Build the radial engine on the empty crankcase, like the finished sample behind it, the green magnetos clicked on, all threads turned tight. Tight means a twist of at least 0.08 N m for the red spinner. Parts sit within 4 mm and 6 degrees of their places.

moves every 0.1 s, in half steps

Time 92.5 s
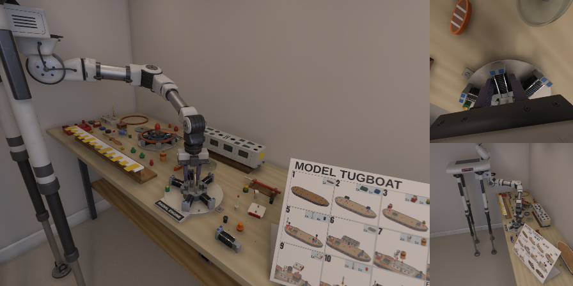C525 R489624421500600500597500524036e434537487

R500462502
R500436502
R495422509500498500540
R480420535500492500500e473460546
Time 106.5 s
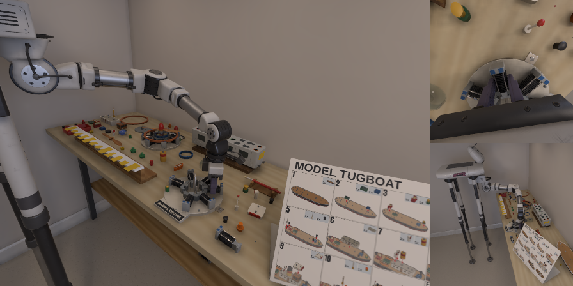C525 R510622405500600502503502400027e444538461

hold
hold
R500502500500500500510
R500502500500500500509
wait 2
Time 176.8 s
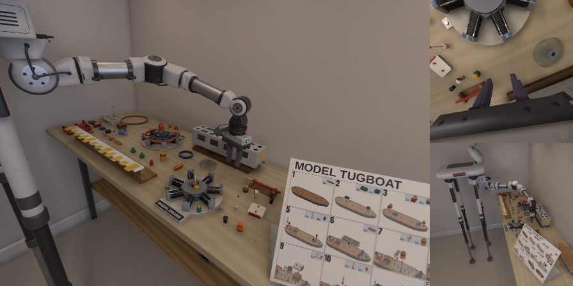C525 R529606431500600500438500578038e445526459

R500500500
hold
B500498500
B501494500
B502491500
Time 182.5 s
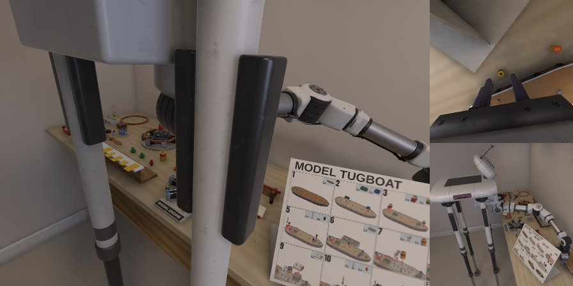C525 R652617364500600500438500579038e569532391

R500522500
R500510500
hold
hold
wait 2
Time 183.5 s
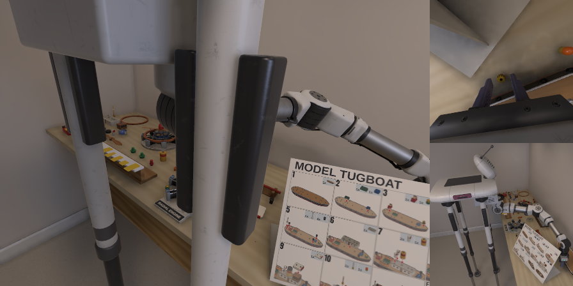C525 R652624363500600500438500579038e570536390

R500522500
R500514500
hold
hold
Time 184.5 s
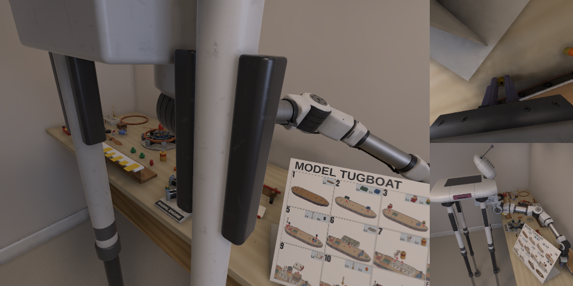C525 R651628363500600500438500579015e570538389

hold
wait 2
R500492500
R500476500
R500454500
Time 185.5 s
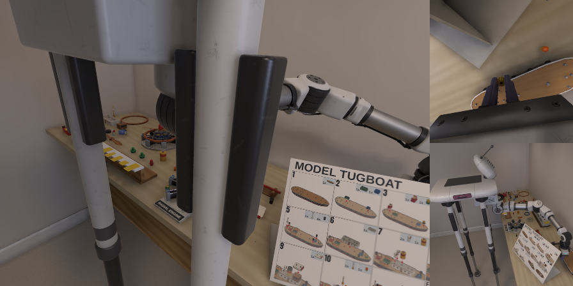C525 R650604364501600500438500578015e568526393

R462386508500494502500
R441398513500490502500
R423412517500486502500
R406430520500484502500
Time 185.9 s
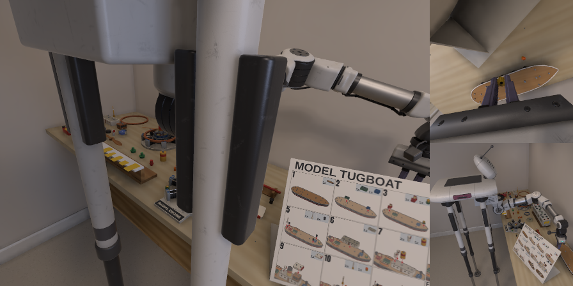C525 R637583366501600500431500573015e558511403

R393448524500482502500
R393468522500480502500
R408484520500482502500e426484547
R431494516500488502500e443508540
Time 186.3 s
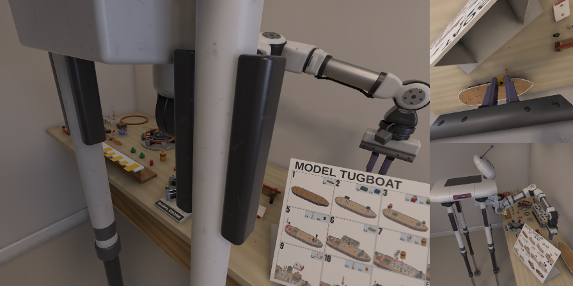C525 R616577371500600500423500563015e540501414

R452500511500492502500e462508527
R473500504
R490500500500498500500
hold
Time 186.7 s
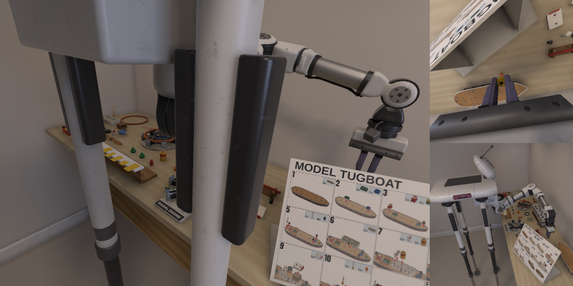C525 R611577372500600500421500561015e535502417

hold
R500500500
B500501500
B499504500
B497507500
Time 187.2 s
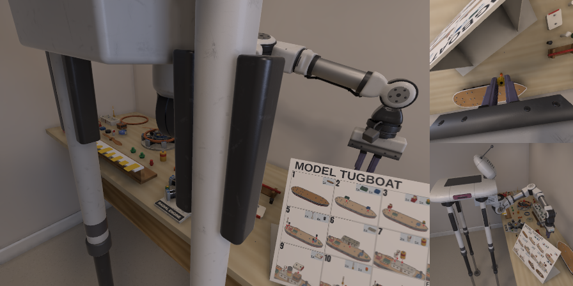C525 R611577372500600500421500561015e534502417

B496511500
B494515500
B493519500
B492523501
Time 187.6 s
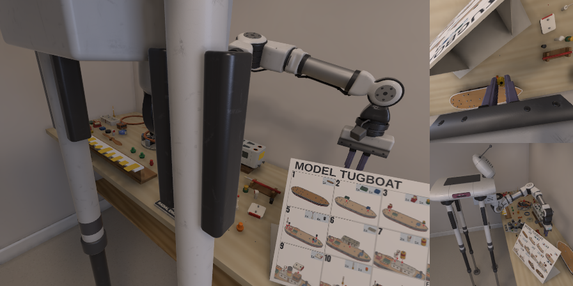C525 R605577374500600500421500561015e528502419

B491526501
B489529500
B488532500
B488535500
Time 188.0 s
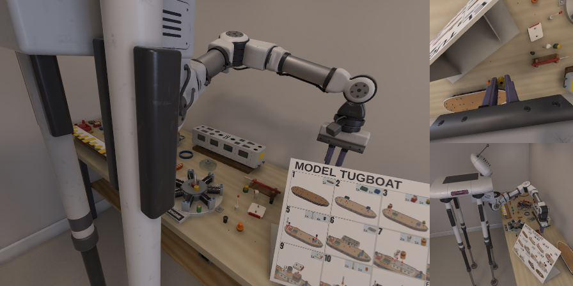C525 R590577378500600500421500561015e515502423

B487537501
B486539501
B485541500
B484543500
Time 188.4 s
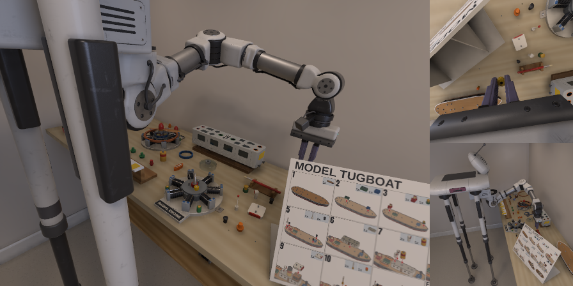C525 R576577383500600500421500561015e498502429

B484544500
B484545501
B484545501
B484545501
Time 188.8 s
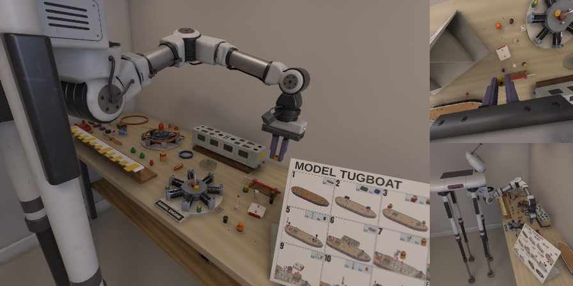C525 R553577391500600500421500561015e479502435

B484545500
B484545500
B484544500
B484543501
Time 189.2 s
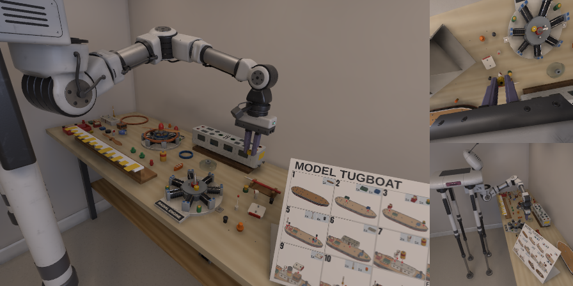C525 R534577397500600500421500561015e459502441

B485541501
B486539501
B487537500
B487535500
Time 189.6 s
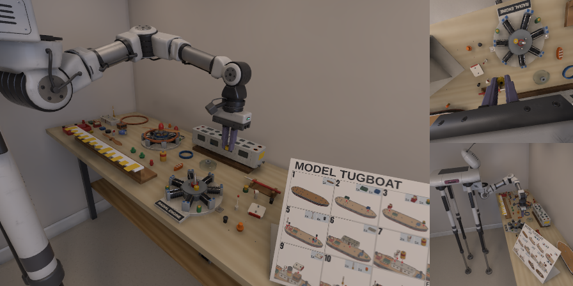C525 R519577402500600500420500561015e442502447

B488532500
B489529501
B491526501
B492522500
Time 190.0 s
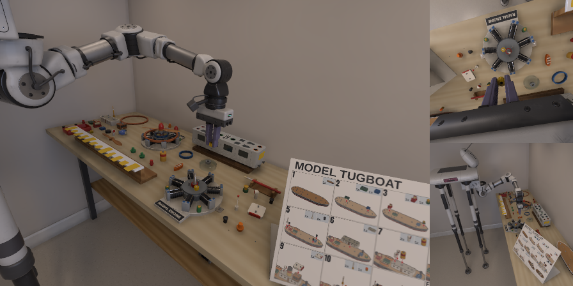C525 R505577406500600500420500560015e429502451

B493519500
B494515500
B496511500
B498507500
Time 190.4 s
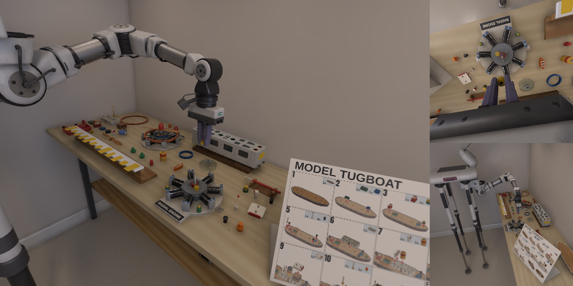C525 R499576408500600500420500560015e422502453

B499504500
hold
hold
hold
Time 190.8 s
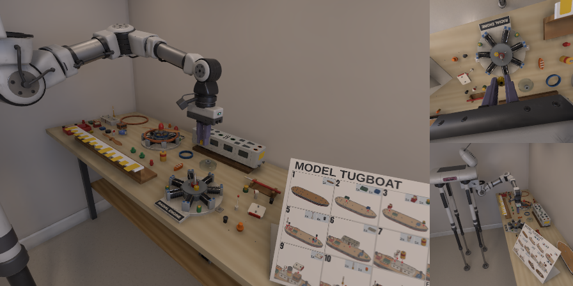C525 R498577408500600500420500560015e421502453

hold
hold
R497514504
R493532505
R493556505
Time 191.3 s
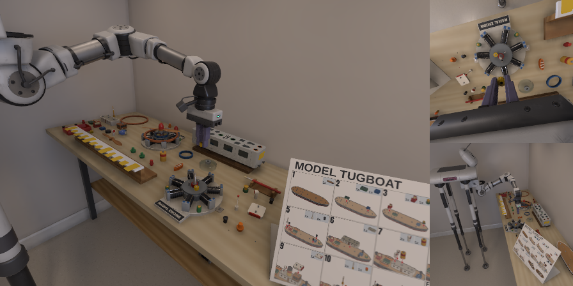C525 R498580409500600500420500560015e421503454

R495574503
R498580502
R500574500
R500570500
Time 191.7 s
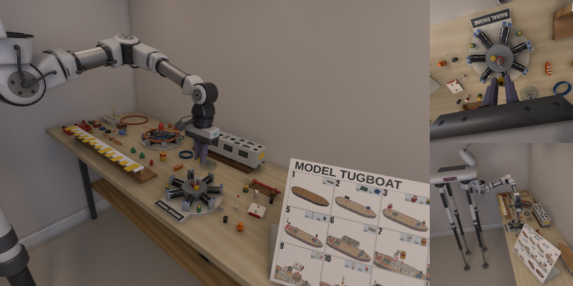C525 R497596409500600500420499561015e423511455

R500568500498498500500
R500560502
R500550500
R500534500
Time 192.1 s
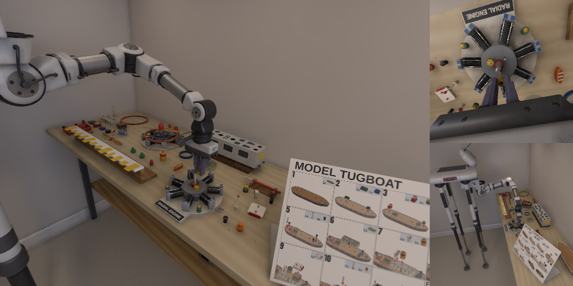C525 R497609409500600499420500560015e425518455

R500520500
R500510500
hold
hold
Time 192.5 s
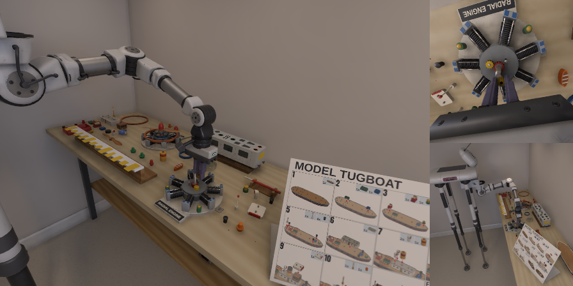C525 R497612409500600500420500560015e426520455

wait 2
R498500498
R497504495
R497508495
R498510498
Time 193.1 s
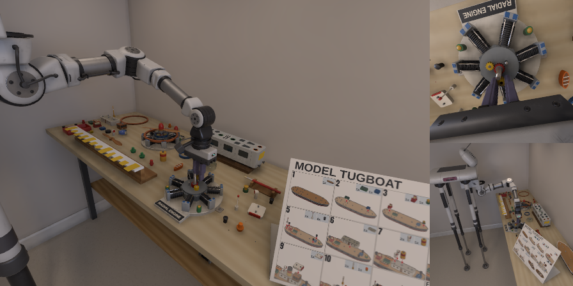C525 R496612409500600500420500560015e426520455

R500510500
R500512500
R500512500
R500512500
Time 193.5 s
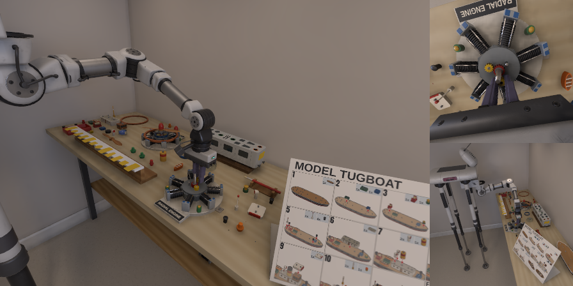C525 R496615409500600500420500560015e426521455

R500512500
R500512500
R500512500
R500510500
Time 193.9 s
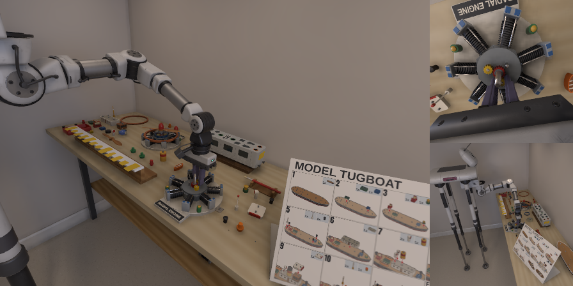C525 R496618409500600500420500560015e427523455

hold
hold
R500502500500500500510
R500502500500500500508
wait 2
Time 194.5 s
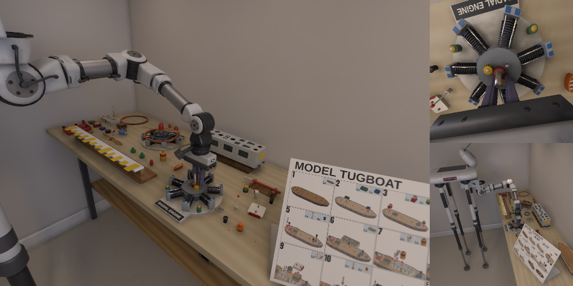C525 R496618409500600500420500560023e427523455

hold
hold
R500492500
R500478500
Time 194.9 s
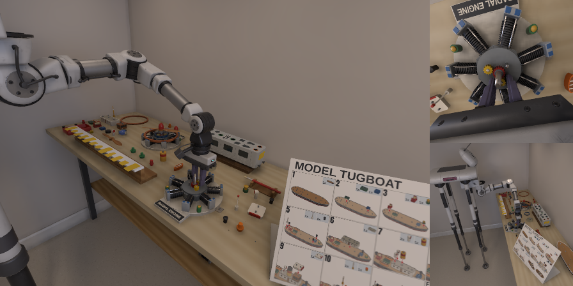C525 R496617409500600500420500560023e427523455

R499458504
R495436509500504500500
R481432532500510500515
R460450567500520500500
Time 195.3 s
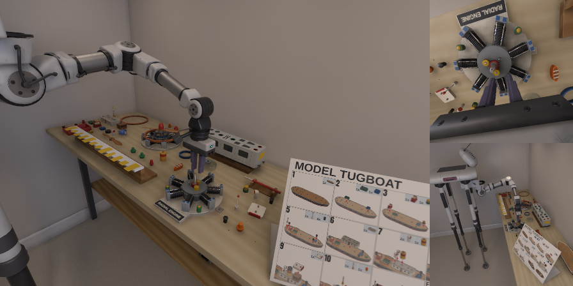C525 R494605413500600500423500564023e422516456

R443474595500528500500
R433492605500530500500
R428500602500532500500
R426502600500532500500
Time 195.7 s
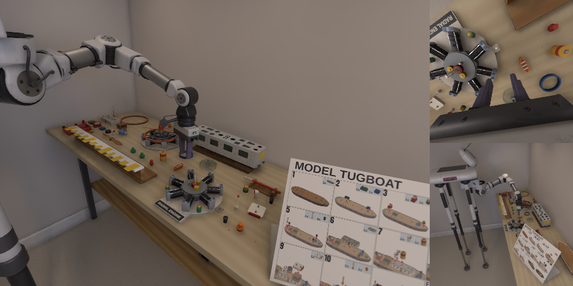C525 R479603435500600500440500580038e401513463

R424500600500532500500
R422500599500532500500
R419500595500532500500
R415500592502532500500
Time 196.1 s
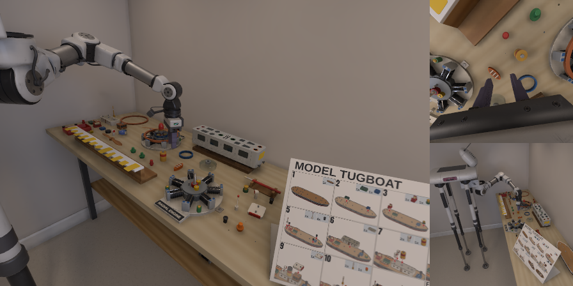C525 R462603456500600500460501592038e379512466

R414500590502532500500
R412500588500532500500
R410500586500532500500
R407500583500534500500
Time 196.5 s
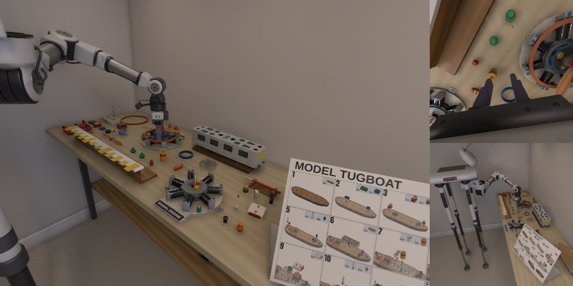C525 R442603474500600500482500598038e360512463

R405500583500534500500
R401500578502532500500
R400500576502532500500
R398500574500532500500
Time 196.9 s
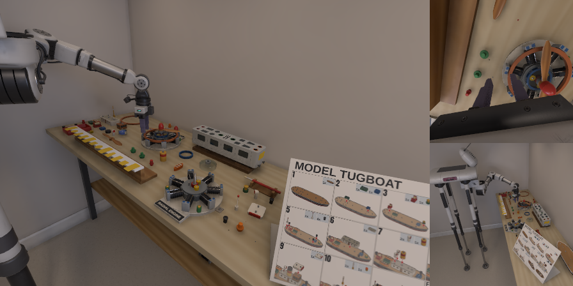C525 R420602491500600500506500600038e344512458

R396500571500532500500
R395500567500532500500
R393500563502532500500
R390500560502532500500
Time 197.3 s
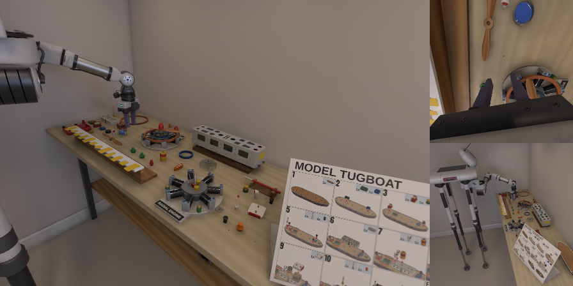C525 R397602504500600500529500596038e331515451

R388500558502532500500
R386500556500534500500
R387500552500534500500
R386500547500532500500
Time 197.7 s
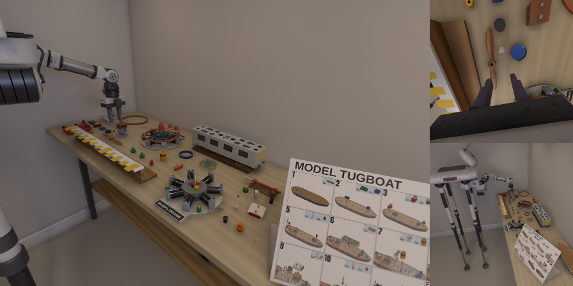C525 R373602516501600500551500586038e323518445

R382500545502532500500
R380500543502532500500
R381506539502532502500
R381514535502532502500
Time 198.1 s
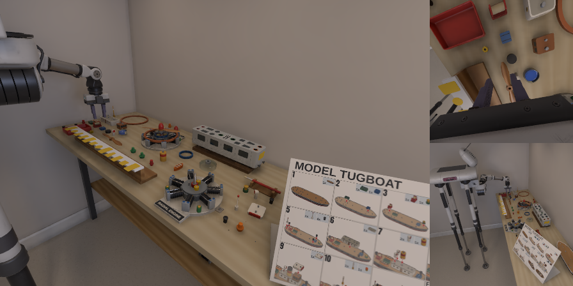C525 R347603524500600500570500572038e318521441

R395532527500528500500
R425554517500520500500
R458568510502512500500
R483562506
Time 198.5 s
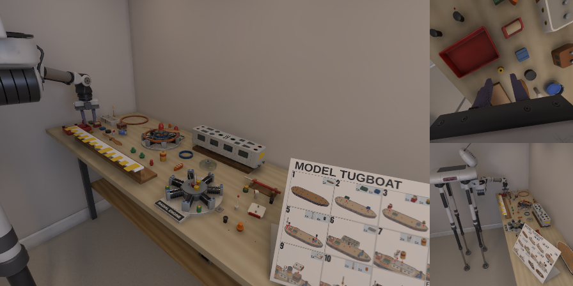C525 R333615527501600500578499562038e317530441

R496546501
R502530500500500502500
R502516500
hold
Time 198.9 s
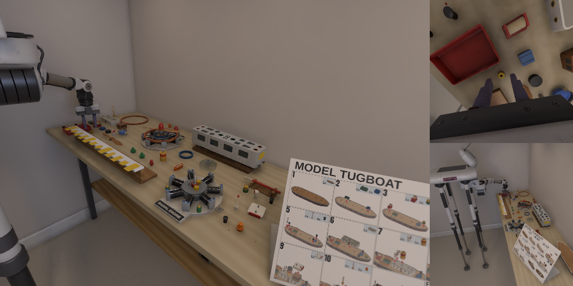C525 R333620527500600500579500562038e318534442

hold
R500500500
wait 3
R500512500
R500524502500502498500
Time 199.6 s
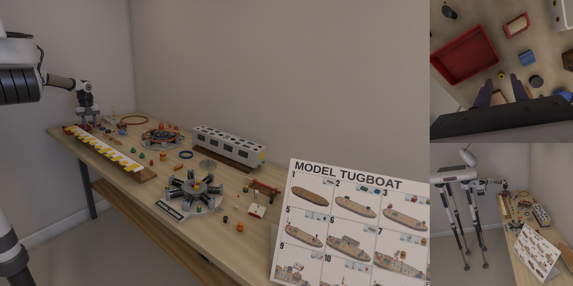C525 R333622527500600500579500562038e318534442

R500532502
R500530502
R500522500
R500512500
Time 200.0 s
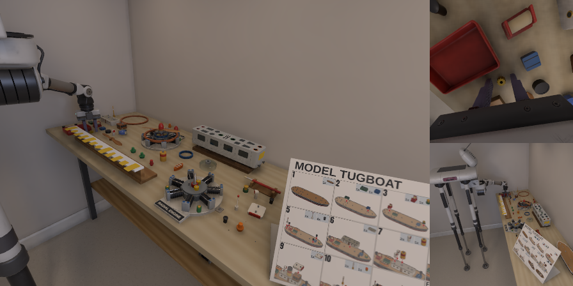C525 R333627527501600500579500561038e319538443

R500506500
hold
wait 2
R500500500500500500471
hold
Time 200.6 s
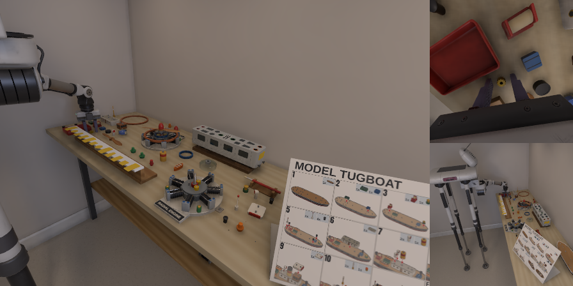C525 R333628527501600500579500561038e319539443

hold
hold
hold
hold
R500490500
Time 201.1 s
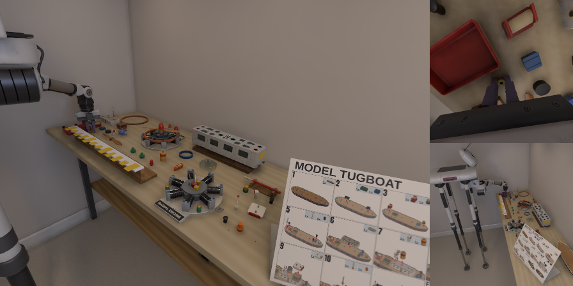C525 R333628527501600500579500561015e319539443

R500476500
R498456500
R498436498
R500434498
